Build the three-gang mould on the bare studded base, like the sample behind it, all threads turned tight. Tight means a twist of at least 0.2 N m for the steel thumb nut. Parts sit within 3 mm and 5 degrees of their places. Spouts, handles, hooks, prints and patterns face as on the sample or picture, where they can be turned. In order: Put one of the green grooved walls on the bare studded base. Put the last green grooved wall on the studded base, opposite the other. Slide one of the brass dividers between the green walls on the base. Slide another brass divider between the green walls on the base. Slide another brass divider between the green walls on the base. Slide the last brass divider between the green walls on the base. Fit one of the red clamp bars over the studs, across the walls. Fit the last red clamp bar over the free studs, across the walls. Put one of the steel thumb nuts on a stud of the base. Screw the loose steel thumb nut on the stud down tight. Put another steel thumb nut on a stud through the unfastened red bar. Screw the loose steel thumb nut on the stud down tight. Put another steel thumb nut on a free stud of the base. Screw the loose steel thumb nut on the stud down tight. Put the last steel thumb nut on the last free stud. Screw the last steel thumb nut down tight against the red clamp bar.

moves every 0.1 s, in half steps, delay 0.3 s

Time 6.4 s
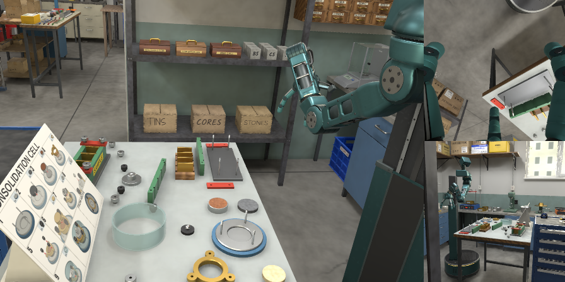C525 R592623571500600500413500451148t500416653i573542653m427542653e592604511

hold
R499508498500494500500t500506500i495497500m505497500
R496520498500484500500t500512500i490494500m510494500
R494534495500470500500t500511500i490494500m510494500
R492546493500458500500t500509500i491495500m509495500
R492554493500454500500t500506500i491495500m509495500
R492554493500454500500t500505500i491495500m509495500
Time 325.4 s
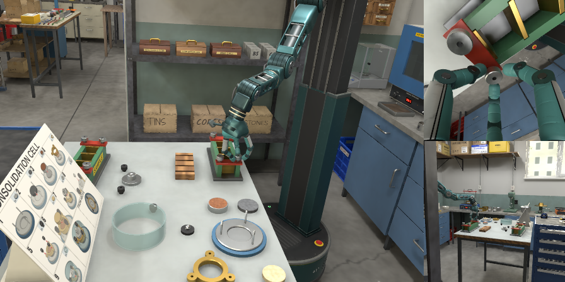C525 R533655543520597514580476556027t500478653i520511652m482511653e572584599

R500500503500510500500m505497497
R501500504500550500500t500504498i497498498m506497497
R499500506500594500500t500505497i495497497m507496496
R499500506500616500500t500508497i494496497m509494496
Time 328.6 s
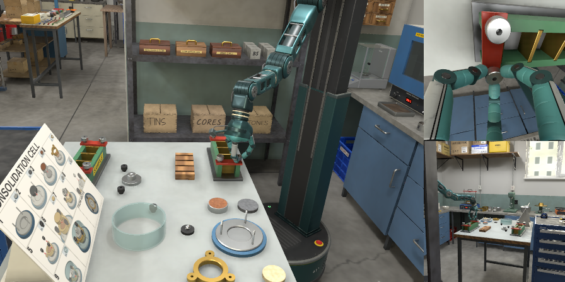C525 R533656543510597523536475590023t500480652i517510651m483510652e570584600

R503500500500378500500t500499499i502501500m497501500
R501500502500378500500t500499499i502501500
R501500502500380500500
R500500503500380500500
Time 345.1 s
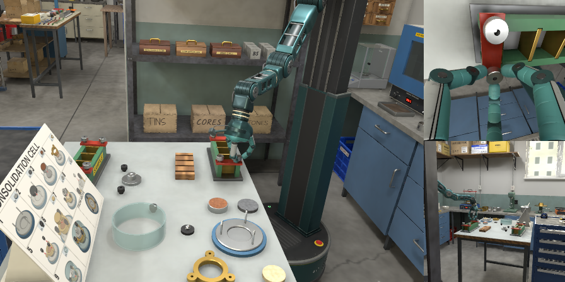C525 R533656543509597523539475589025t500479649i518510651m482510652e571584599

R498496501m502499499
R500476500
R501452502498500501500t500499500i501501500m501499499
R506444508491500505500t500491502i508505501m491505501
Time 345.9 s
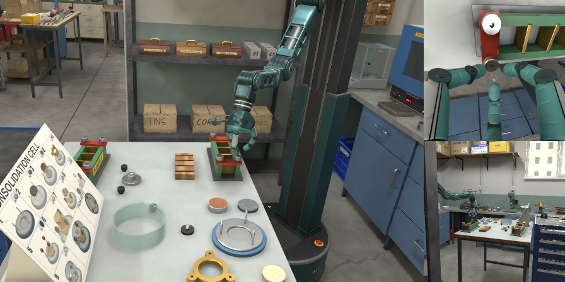C525 R534647543507598518539481590034t500474650i523513652m479512651e573587602

R531446547464500525500
R531448544466500524500
R527454538469500522500
R519466528475500517500i501500500
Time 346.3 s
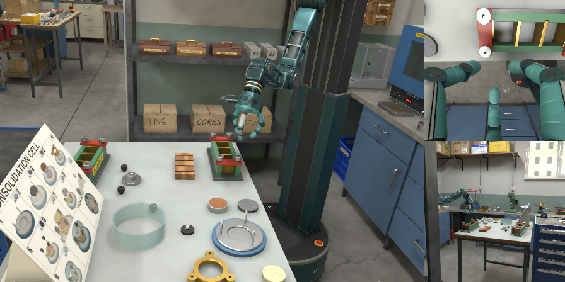C525 R538635550492600496540507591048t500467652i528516652m472516652e582600617

R513476520483500513500
R507488509
hold
R499502498500500500500
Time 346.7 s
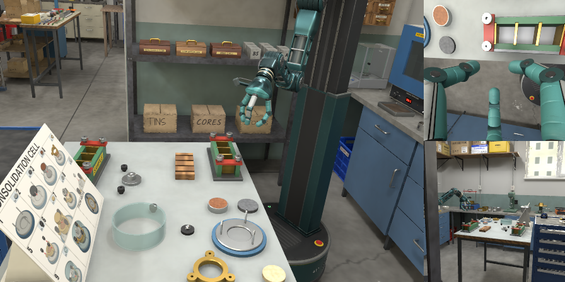C525 R543626557478594475537532587049t500467652i528516652m472516652e594608633

hold
hold
hold
hold
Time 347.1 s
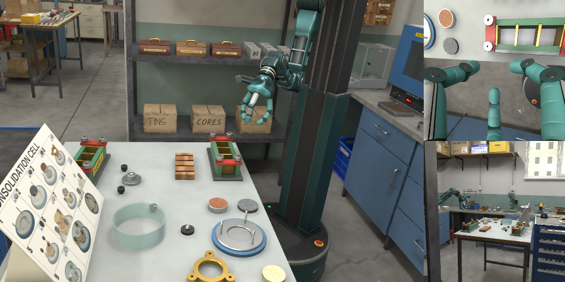C525 R543625557476593473537535586049t500467652i529517652m472516652e596609636

hold
R500502497
hold
R500500500
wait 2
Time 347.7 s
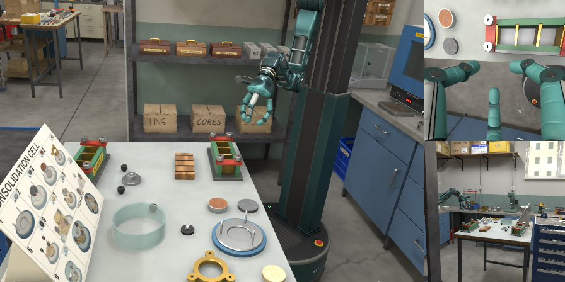C525 R543625557476593473537534586049t500467652i529517652m472516652e596609636

hold
hold
hold
hold
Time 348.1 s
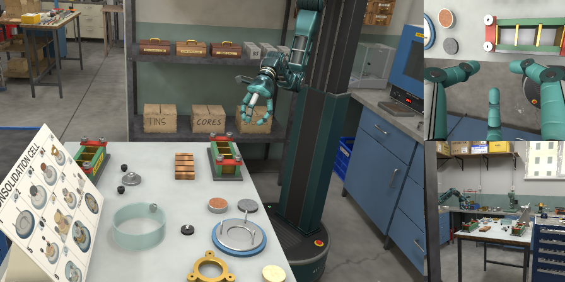C525 R543625557476593473537534586049t500467652i529517652m472516652e596609636

hold
hold
hold
hold
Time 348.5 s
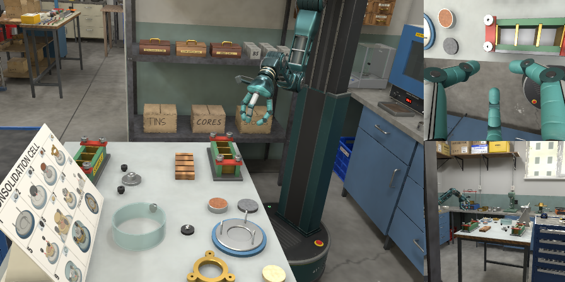C525 R543625557476593473537534586049t500467652i529517652m472516652e596609636

done
